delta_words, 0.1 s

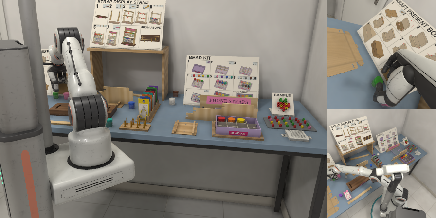R -645 492 1686, -3 100 5, -45 -5 89, 20, tips 24 37 155, 24 96 157, 9 62 106, -14 57 93, -30 55 85. Base. Camera 543, 0 34 94, 100 -1 0

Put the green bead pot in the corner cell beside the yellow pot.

R right 2 down 3 away 1 close 1t500500500i500499500m500500500r500501499l500500500
